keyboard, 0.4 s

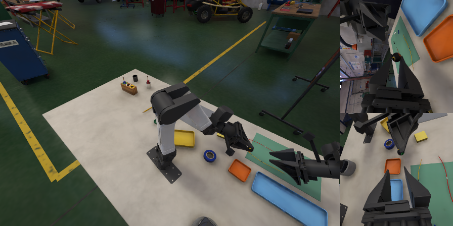R 411 512 254, -72 59 35, 51 12 85, 38. L 352 541 309, 90 34 -28, -34 94 3, 22. Camera 647, 0 72 70, 100 0 0

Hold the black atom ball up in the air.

R> a10 f2 w7 q1 L> d5 r3 s16 k3 e1 l2 x5
